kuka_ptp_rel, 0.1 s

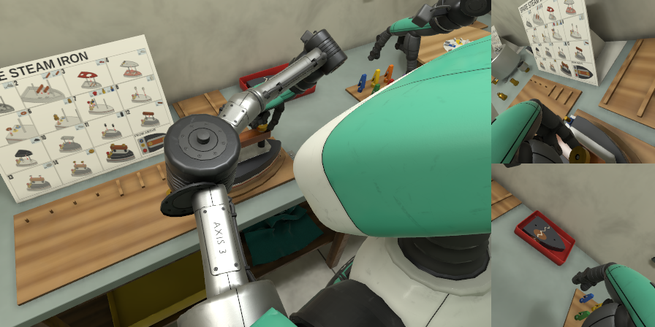R joints 99 112 -57 130 91 -80 32, 381 -420 242, 0 0 -100, 98 -20 1, 96, tips 15 -12 123, 24 106 124, 6 106 125, -10 40 66, -21 39 59. L joints 114 -16 -92 66 70 -114 124, 501 -137 151, 4 3 -100, -66 -75 -5, 13, tips 14 -26 125, 15 -64 126, 6 -43 74, -10 -40 66, -21 -39 59. Torso joints 174. Base. Camera 73 240 655, 53 -41 -75, -63 -78 -2

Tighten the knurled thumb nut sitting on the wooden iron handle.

R: PTP_REL {A1 -0.02, A2 0.05, A3 -0.11, A4 -0.10, A5 0.01, A6 0.12, A7 -0.13}
L: PTP_REL {A1 0.01, A2 -0.29, A3 -0.07, A4 -0.43, A5 -0.03, A6 -0.05, A7 -0.15}
L: GRIP(0.0)
L: SET_thumb({thumb_x 0.4, thumb_y -5.9, thumb_z -2.0})
L: SET_index({index_x 0.9, index_y 6.3, index_z -1.5})
L: SET_middle({middle_x 0.1, middle_y 0.0, middle_z -2.4})
L: SET_ring({ring_x 0.0, ring_y 0.0, ring_z -1.5})
L: SET_little({little_x 0.0, little_y 0.0, little_z -1.7})
